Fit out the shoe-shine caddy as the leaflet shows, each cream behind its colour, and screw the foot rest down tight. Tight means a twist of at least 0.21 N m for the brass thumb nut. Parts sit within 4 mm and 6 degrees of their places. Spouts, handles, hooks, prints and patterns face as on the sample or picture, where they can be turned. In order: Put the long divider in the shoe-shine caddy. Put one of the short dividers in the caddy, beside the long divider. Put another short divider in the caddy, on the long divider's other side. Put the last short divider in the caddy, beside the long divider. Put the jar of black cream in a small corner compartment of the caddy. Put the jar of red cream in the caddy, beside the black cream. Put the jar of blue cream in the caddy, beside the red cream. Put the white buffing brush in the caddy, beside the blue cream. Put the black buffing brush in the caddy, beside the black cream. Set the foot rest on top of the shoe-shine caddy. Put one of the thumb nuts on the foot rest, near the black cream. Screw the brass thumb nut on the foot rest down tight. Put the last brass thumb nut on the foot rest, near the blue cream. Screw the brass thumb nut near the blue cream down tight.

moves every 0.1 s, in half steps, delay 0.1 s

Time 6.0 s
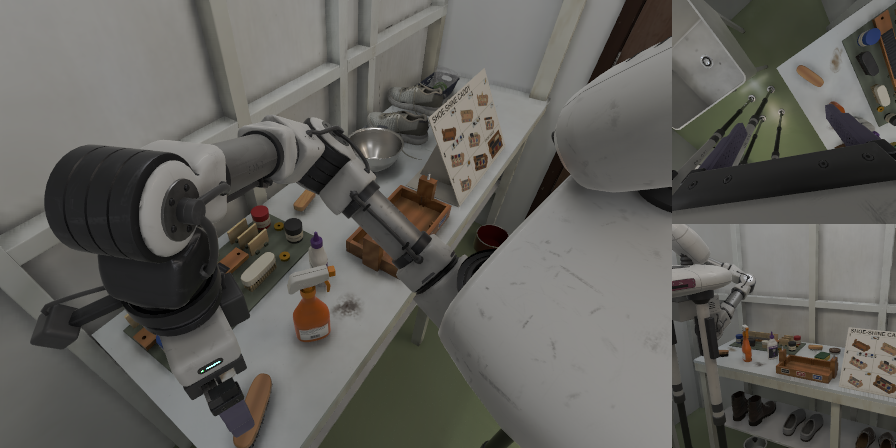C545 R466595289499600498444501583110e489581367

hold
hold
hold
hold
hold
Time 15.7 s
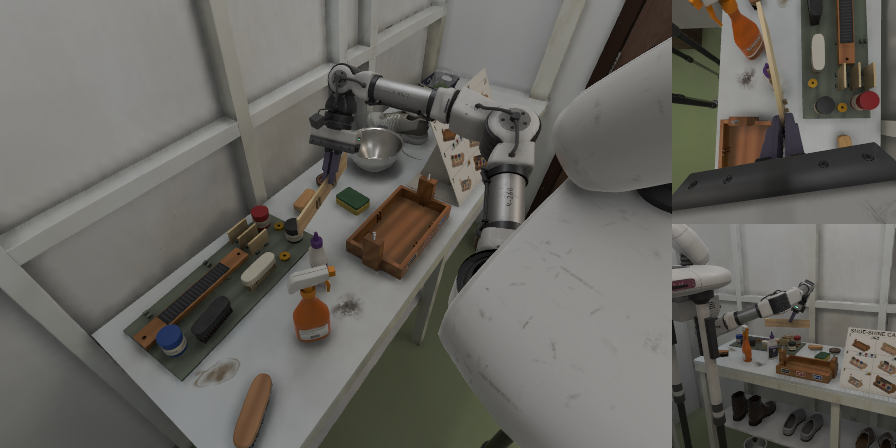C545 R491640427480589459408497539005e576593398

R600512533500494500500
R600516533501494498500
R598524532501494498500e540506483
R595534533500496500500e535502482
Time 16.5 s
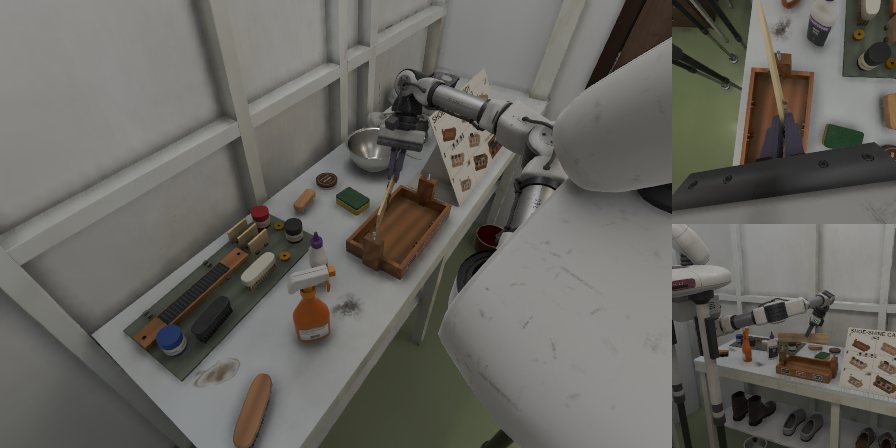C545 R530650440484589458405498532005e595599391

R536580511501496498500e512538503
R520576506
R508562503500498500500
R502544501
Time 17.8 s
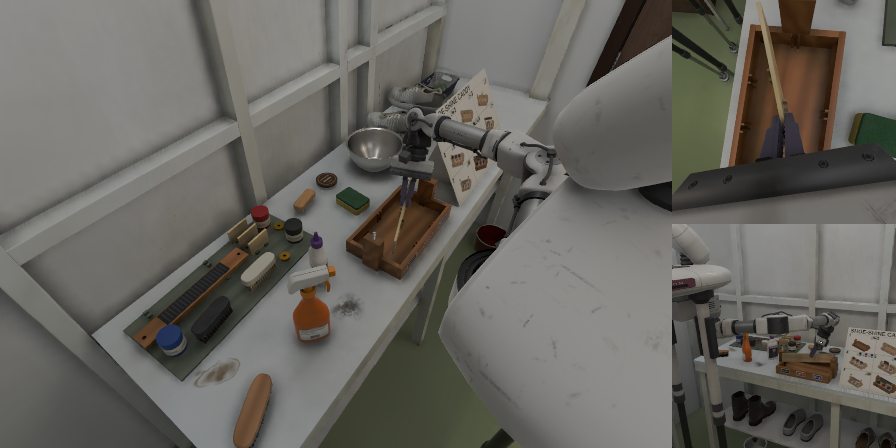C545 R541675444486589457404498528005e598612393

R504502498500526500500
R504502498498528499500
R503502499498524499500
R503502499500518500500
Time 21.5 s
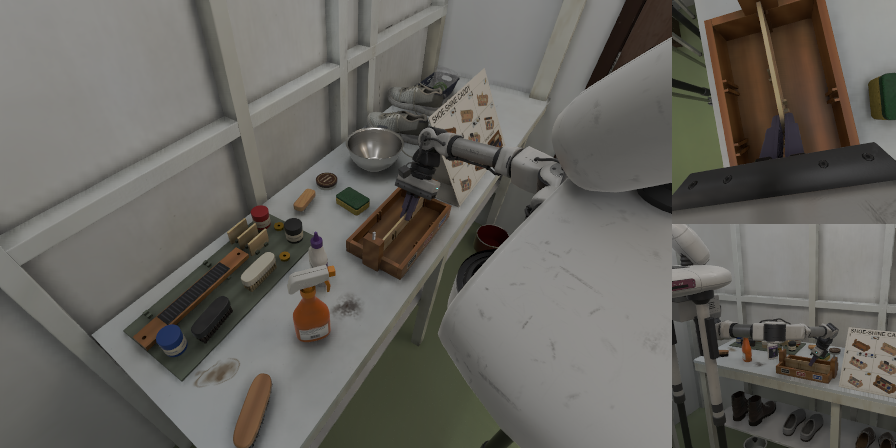C545 R543687443472589464420499560005e605617388

hold
hold
hold
hold
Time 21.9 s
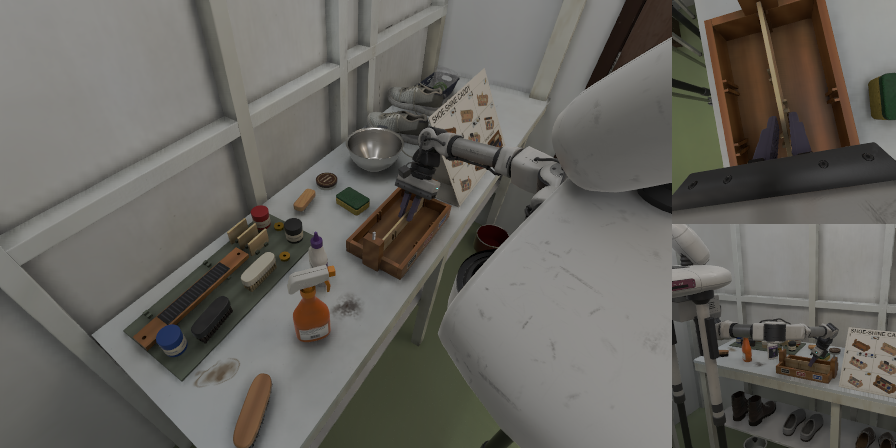C545 R543687443472589464420499560016e605617388

hold
hold
hold
hold
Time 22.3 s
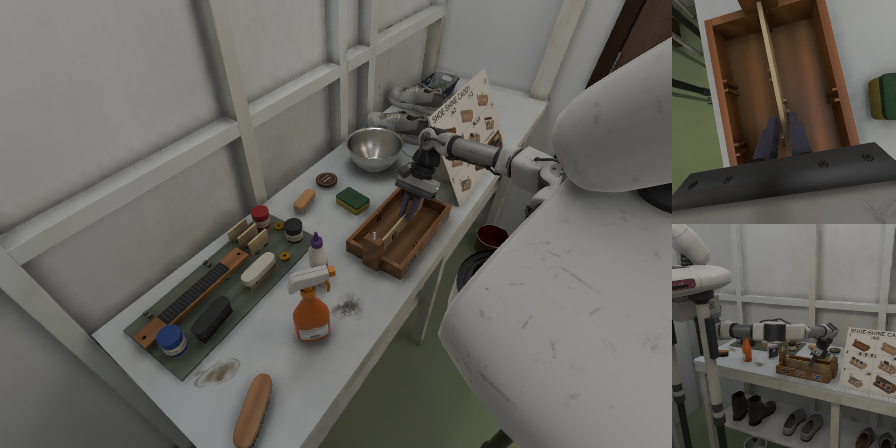C545 R543687443472589464420499560016e605617388

hold
R500482500
R500462500500502500500
R493444500500512500500
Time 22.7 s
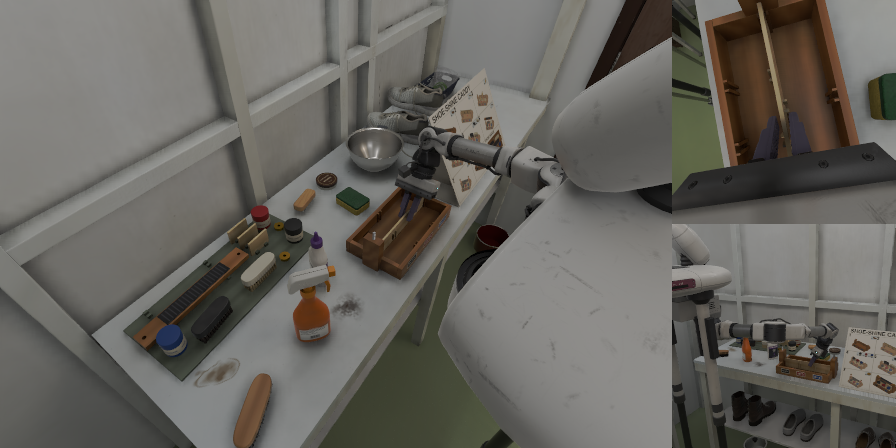C545 R543686443472589464420499560016e605616388

R481436497499524502500
R450440492498540503500
R424452489496554502500
R410466488496562502500e503458488
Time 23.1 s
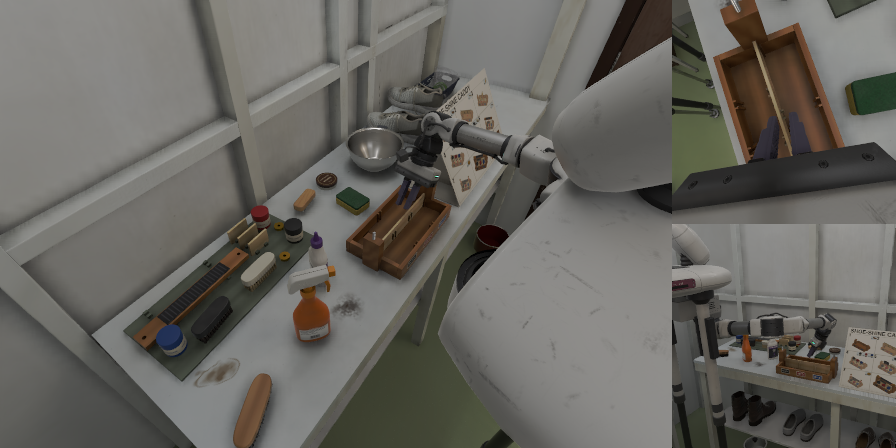C545 R538674442466589469432498573016e607610385

R413480487498560503500e504462486
R446492491500540504500e510502492
R481498497e516544498
R499500502e516564501
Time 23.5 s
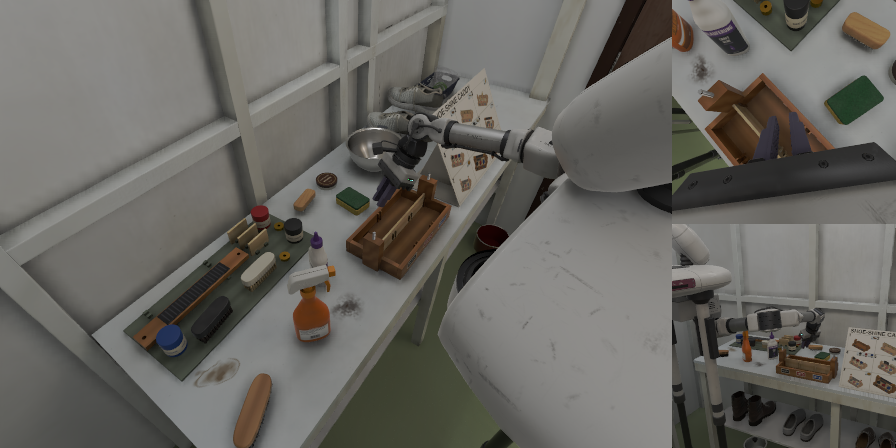C545 R521669440455588484464499593016e608604383

Re509566504
Re504566505
R497502501500500500508e502568504
R473500497499520502500e502544501
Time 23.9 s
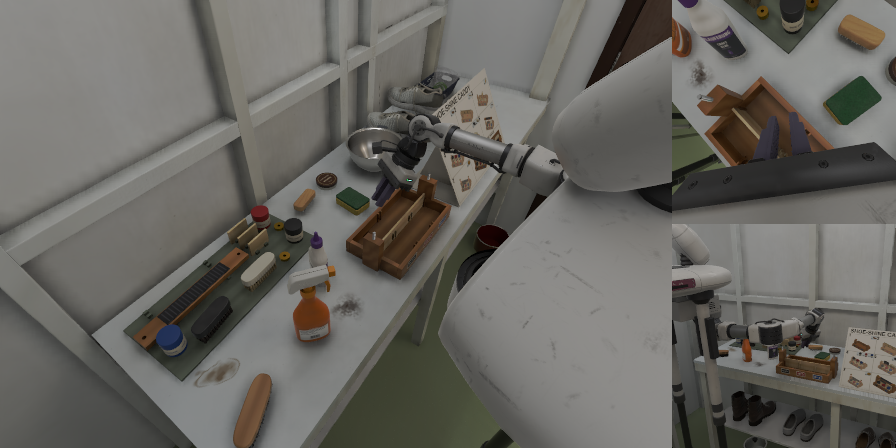C545 R521669440454587484465499594016e611618383

R441498493499546502500e500506500
R419496489499562502500
R417496489500568504500
R421498490500568504500
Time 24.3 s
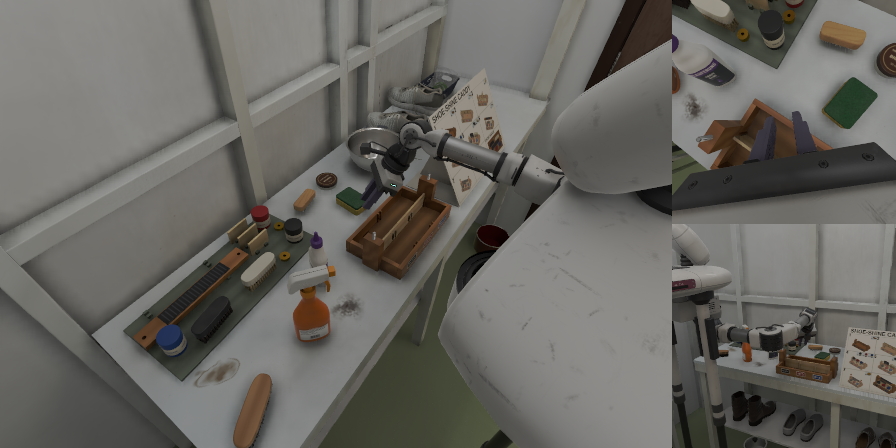C545 R513669439451587494487499599024e611621384

R423500491500568504500
R423498491500568504500
R425498490500568504500e438440534
R428498490500568504500e425454540
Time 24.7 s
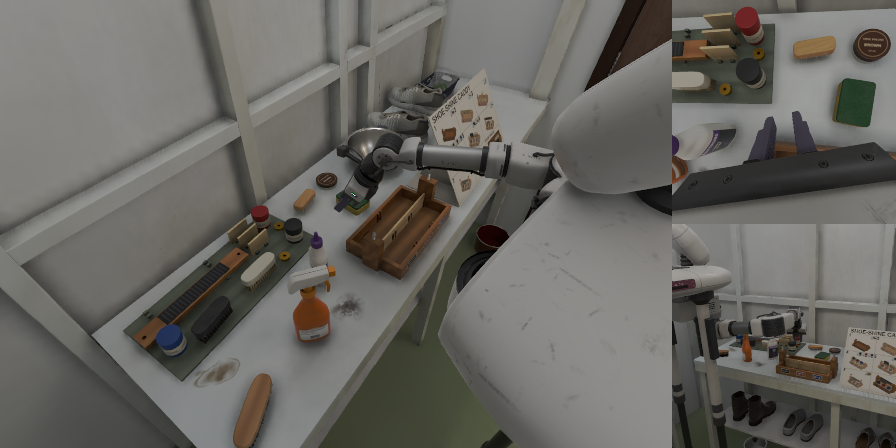C545 R494669437453585522542499591024e604608387

R431500489500568504500
R431500489501568503500
R429500488502568501500
R429500488502570501500
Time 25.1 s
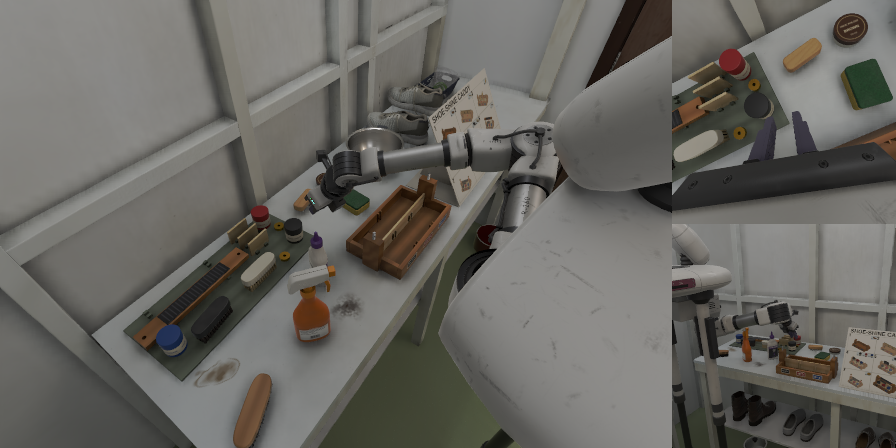C545 R480668434465584541576500565024e586600396

R429502485502570501500
R427502484502568501500
R425500483502568501500
R424502482502568501500
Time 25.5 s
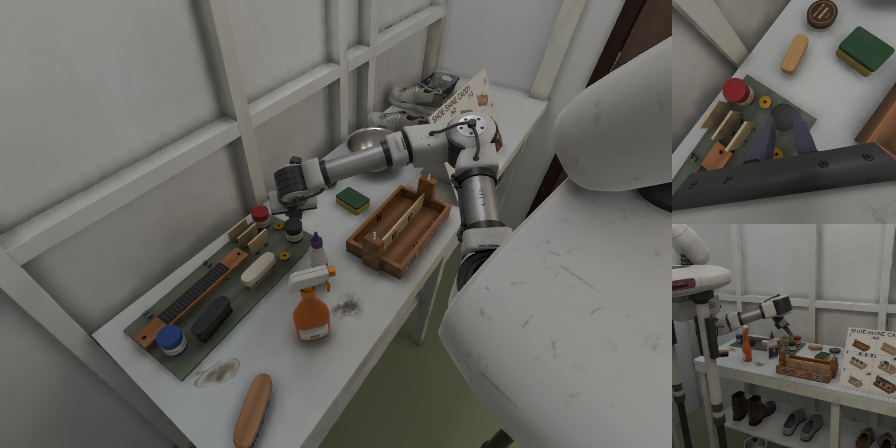C545 R463668431492583555599501514024e556600404

R419506479503566499500e344516483
R422512476501560498500e350514470
R429518478501554498500
R449524484503542499500
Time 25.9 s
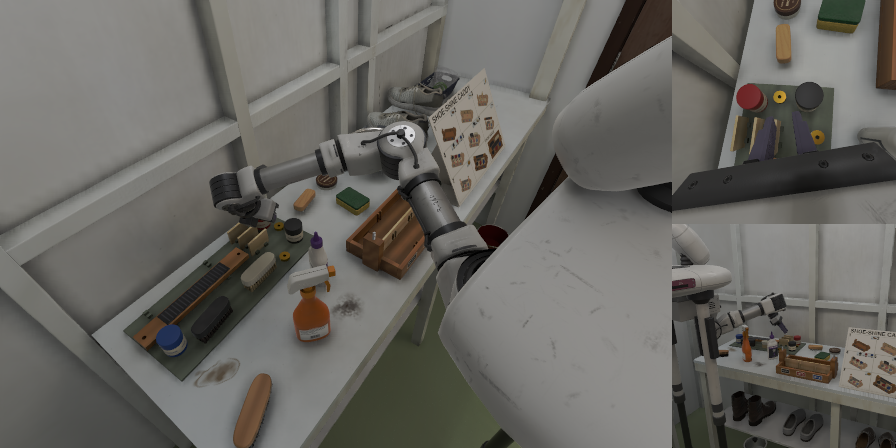C545 R446669427518582553594501466024e524603401

R472530489503528499500
R489526495500514500500
R496518500
R499510502
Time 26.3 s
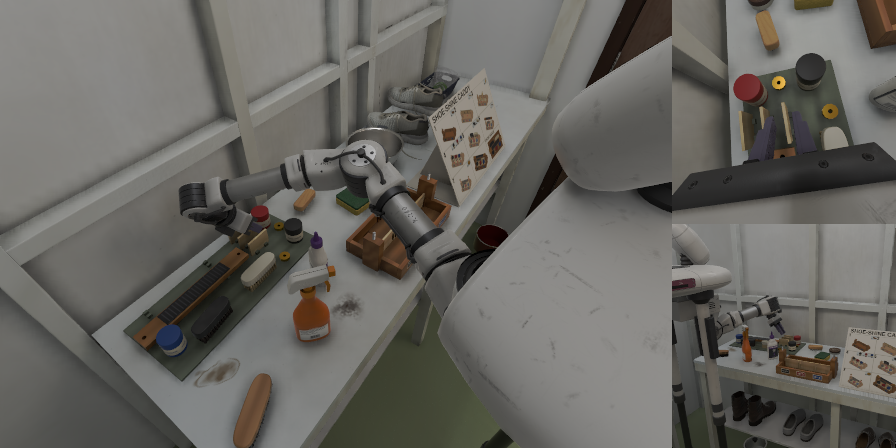C545 R438675424531582548584501445024e509609396

R500504500
hold
hold
hold
R502514504500502500500
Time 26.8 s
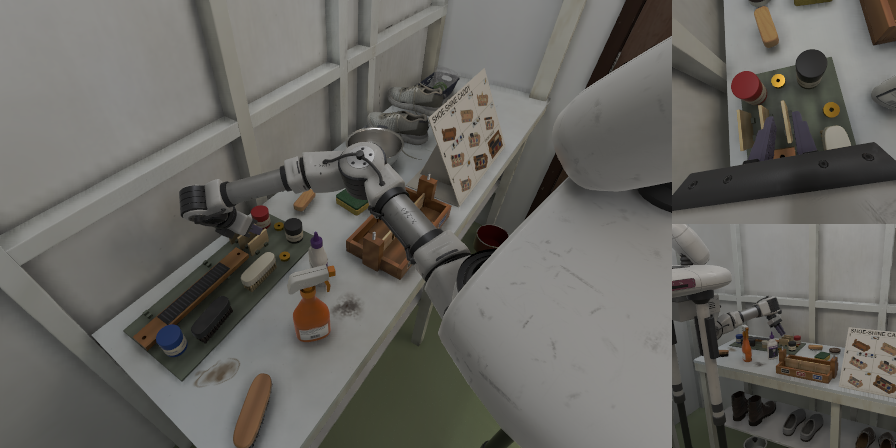C545 R438676424531582548584501446024e509610396

R503526507
R505536508500502500500
R504538505
R502538504
